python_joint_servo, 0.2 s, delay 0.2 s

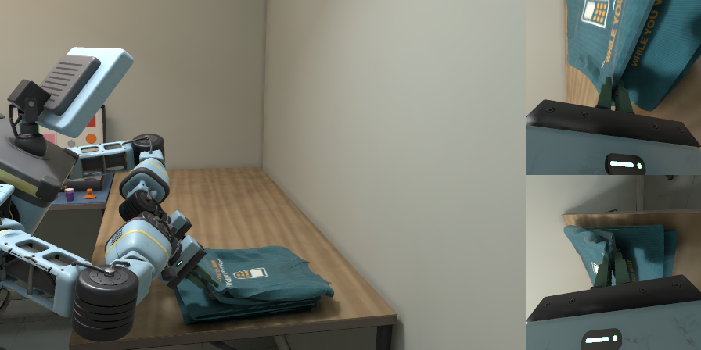R joints 109 45 -87 130 35 -83 -9, 531 -148 888, 71 8 -70, -69 -7 -72, 8. L joints 128 17 -106 120 45 -92 23, 518 41 888, 72 7 -69, -68 -7 -73, 8. Torso joints 348. Base. Camera 397 -1246 1425, 22 95 -24, 98 -22 3
right.servo_j([1.909, 0.792, -1.510, 2.274, 0.617, -1.445, -0.155])
right.gripper.move(0.008)
left.servo_j([2.241, 0.301, -1.847, 2.094, 0.788, -1.599, 0.400])
left.gripper.move(0.008)
torso.move(0.348)
base.move(0.000, 0.000, 0.000)

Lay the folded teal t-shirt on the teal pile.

right.servo_j([1.906, 0.797, -1.509, 2.281, 0.619, -1.446, -0.153])
right.gripper.move(0.004)
left.servo_j([2.239, 0.299, -1.847, 2.098, 0.789, -1.604, 0.405])
left.gripper.move(0.007)
